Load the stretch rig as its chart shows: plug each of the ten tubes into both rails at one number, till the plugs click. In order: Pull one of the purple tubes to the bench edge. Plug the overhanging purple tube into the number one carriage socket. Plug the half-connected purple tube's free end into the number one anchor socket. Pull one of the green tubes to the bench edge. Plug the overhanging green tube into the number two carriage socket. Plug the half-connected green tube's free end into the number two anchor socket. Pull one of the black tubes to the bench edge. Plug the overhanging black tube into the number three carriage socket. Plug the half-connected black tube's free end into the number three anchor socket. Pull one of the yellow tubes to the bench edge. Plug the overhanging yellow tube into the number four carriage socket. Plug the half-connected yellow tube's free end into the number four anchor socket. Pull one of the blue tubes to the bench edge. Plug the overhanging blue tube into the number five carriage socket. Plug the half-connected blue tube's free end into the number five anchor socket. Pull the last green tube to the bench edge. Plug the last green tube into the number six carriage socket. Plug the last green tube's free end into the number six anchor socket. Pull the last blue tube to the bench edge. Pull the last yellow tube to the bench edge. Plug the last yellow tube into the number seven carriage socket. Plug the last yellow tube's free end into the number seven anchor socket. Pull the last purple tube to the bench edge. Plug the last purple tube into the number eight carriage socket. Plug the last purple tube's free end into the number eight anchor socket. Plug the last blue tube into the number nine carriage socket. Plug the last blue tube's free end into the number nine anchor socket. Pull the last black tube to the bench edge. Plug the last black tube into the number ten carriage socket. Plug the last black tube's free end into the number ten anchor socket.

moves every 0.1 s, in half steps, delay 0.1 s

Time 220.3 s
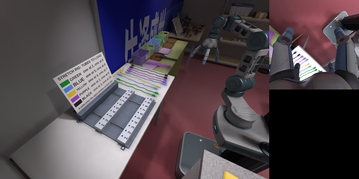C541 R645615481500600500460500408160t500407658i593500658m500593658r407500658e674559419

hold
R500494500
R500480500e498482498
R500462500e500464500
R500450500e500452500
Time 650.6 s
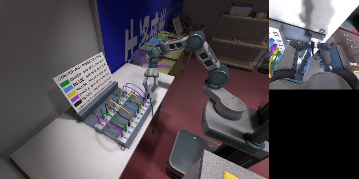C541 R535651427491587451559465427034t500474658i526500658m500526657r473500657e599567442

R568502487498524500500
R591516462498534500500
R605524450498540500500
R601532444498542502500
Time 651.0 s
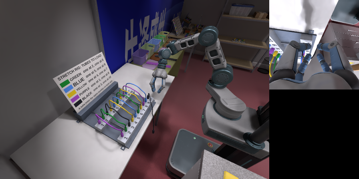C541 R552654421480586453541464416034t500474658i526500658m500526657r473500657e618558436

R589540440498542502500
R569548439496544502500
R547558437496544502500e527498470
R527564440494544504500e506512474
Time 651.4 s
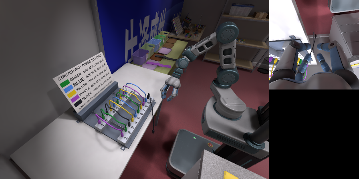C541 R565662410466584459517463409034t500474658i526500658m500526657r473500657e630553430

R513566440494542506500
R505556450494536506500
R499542464496526504500
R500522480498514502500
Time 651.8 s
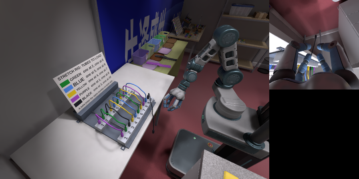C541 R567675398451581468492459409034t500474658i526500658m500526657r473500657e624556423

R500508492e520514486
R500502498
hold
hold
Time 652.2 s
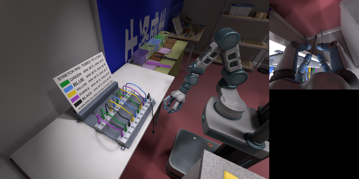C541 R568676397450581469490459409034t500474658i526500658m500526657r473500657e627558422

hold
hold
R494508490500506500500
R488520480500514498500
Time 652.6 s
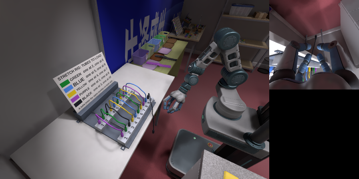C541 R567676397450581469490459410034t500474658i526500658m500526657r473500657e627558422

R481536464502524496500e469518449
R475548452502534494500
R469556445502540496500
R463560443502544498500
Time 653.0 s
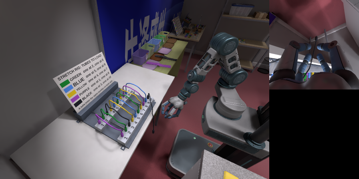C541 R562686388448583480468460414034t500474658i526500658m500526657r473500657e618564408

R457560445502544502500e450558385
R453558447502544504500e448562385
R445558449502542506500e454568391
R449554457502540506500e460568405
